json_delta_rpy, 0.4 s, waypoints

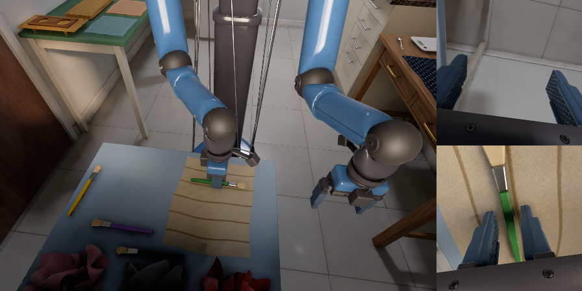R 429 0 144, 0 0 -100, 100 0 0, 28. L 505 293 220, 0 0 -100, 0 100 0, 94. Base. Camera 794 29 727, -65 -6 -76, -12 99 3

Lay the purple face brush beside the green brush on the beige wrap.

{"right": {"position": {"x": -0.5, "y": -0.1, "z": 22.7}, "rotation": {"roll": 0.0, "pitch": 0.1, "yaw": 0.0}}, "left": {"position": {"x": -0.1, "y": 0.0, "z": 0.0}}}
